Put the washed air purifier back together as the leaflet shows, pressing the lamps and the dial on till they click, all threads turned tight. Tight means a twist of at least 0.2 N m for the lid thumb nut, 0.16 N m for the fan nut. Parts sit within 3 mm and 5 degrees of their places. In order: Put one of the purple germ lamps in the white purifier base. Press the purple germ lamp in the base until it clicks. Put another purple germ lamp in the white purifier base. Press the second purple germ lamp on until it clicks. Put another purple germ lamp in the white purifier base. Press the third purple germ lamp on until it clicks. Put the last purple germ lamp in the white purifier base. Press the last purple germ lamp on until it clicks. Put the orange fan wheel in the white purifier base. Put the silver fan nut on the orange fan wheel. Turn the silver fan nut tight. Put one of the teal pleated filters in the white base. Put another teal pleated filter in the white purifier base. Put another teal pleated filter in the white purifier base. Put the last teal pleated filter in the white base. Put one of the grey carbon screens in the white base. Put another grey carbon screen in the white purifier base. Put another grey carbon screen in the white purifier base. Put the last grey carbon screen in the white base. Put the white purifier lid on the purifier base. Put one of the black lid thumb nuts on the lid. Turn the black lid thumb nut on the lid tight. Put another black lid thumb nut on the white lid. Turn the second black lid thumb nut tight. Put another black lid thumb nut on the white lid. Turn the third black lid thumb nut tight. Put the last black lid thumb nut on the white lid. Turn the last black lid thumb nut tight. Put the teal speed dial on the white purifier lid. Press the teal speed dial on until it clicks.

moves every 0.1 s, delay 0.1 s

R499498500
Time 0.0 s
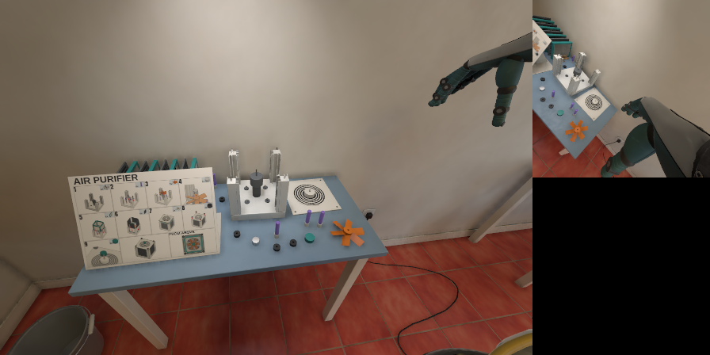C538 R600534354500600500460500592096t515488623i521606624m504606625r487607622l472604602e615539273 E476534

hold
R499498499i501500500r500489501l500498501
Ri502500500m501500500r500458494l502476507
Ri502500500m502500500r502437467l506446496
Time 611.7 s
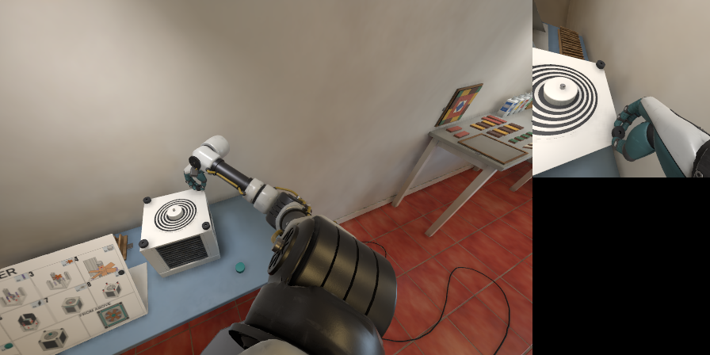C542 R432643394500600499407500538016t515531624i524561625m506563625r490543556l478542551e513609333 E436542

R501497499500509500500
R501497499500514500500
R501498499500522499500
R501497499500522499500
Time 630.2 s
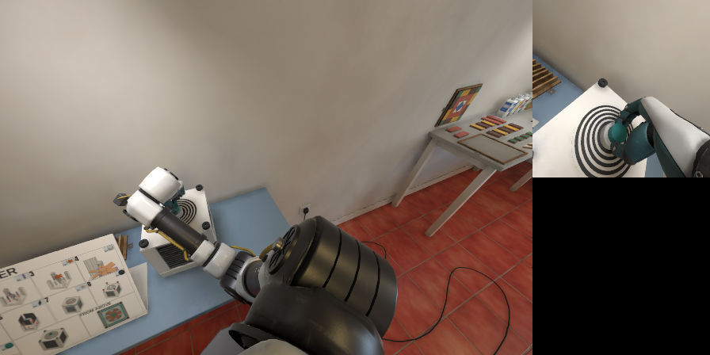C542 R418638364500600500456500590026t514525624i524566625m507565625r490543556l478542551e486627300 E436542

R500506498l500500499
R500509498
R500511498
R500513498
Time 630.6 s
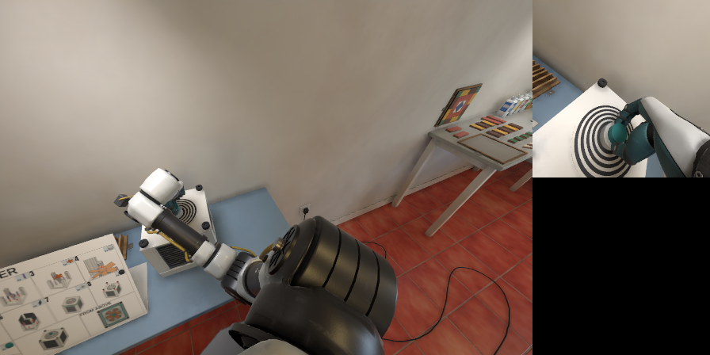C542 R418639365499600501456499590026t513524624i525565625m509565624r490543556l478542551e486627300 E436542

R500516498m496480491
R500518498
R500520498
R500521499
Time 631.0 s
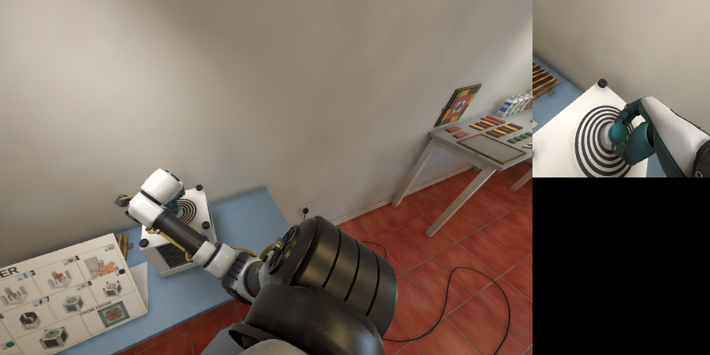C542 R417639365499600501456498590025t512525624i524565625m506565624r490543556l478542551e486627301 E436542

R498501501500500500500
hold
R498501501
hold
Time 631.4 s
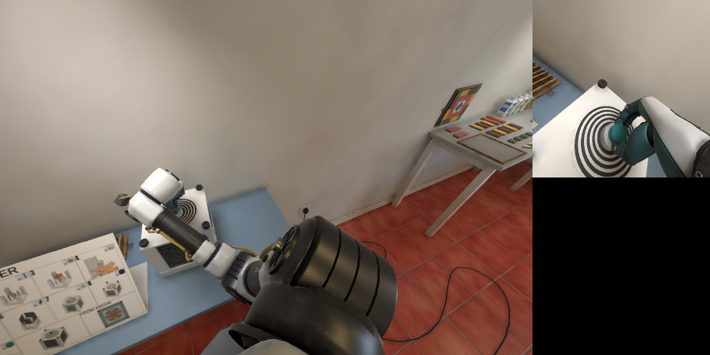C542 R417638365498600501456498590025t512524624i524564625m506563624r490543556l478542551e486627301 E436542

hold
hold
R499499499
hold
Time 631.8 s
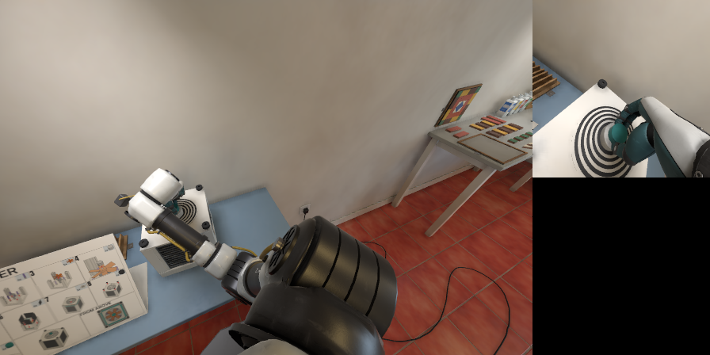C542 R418638365499600501456498590025t513524624i524565625m505564624r490543556l478542551e486627300 E436542

hold
hold
hold
R500499499
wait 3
Rt503526492i498489497m500488496
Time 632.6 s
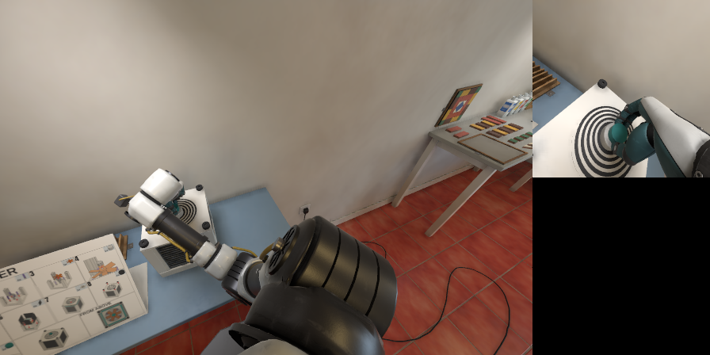C542 R418638364499600501456498590025t513524624i524565625m505564624r490543556l478542551e487627300 E436542

Rt500505499i500498499m500498499
Rt500498500i500502500m500501500
R499499499t500496500i500504500m500503500
Rt501494500i500508500m500508500r500499501l500499501
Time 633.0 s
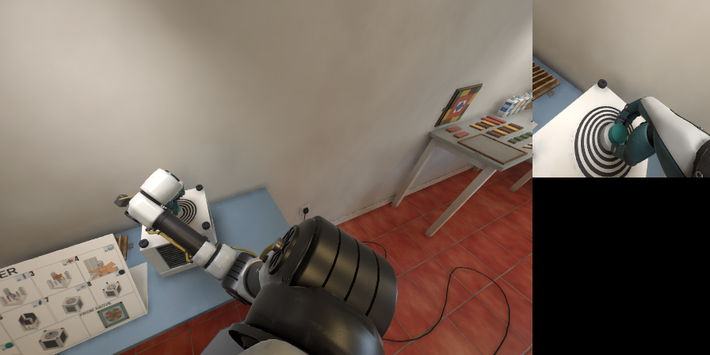C542 R418639364499600501456498590030t512521624i524567625m506565625r490543556l478542551e487627300 E436542

Rt502493500i500509500m500512500r500499502
Rt502496500m501512500r500498506l500499504
Rt502500500m501505500r500499504l501499504
Rm501500500r500497504l501499506
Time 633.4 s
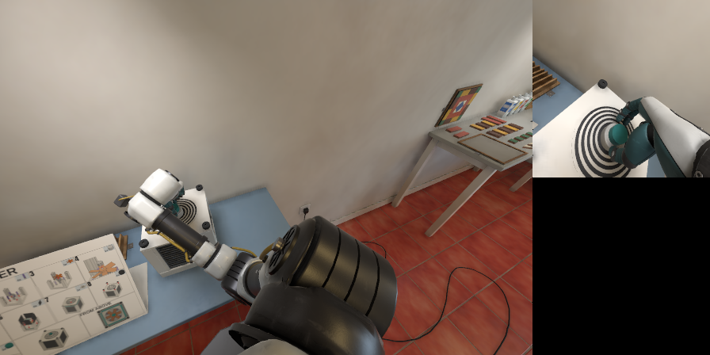C542 R418639364499600501456498590046t514515624i524576625m506578625r490541560l478540553e487627300 E436542

Rm500498500r500498503
R500497499r500499503l500499504
R500494499l500500502
R499490501r500500502
